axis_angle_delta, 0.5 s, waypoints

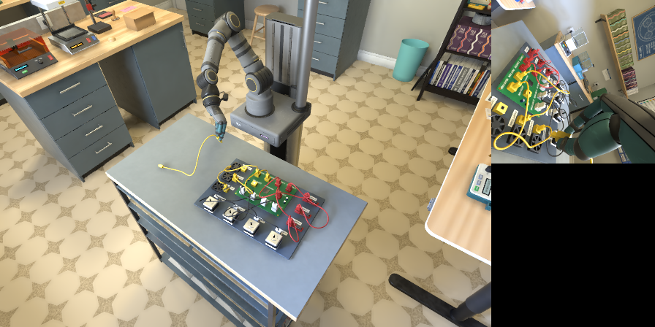R 449 104 1025, 37 11 -92, 35 90 25, 2, tips 14 29 105, 14 48 106, 5 38 52. Base. Camera 1008 718 1758, -51 -45 -73, -62 78 -5

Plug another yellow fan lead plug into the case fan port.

position: -2.5 5.6 -3.3; rotation: -0.55 -0.44 0.71 22.5; gripper: 0.0; thumb: 0.0 1.0 -0.3; index: 0.2 -1.0 -0.4; middle: 0.0 0.0 0.1
base: 0.0 0.0 0.0
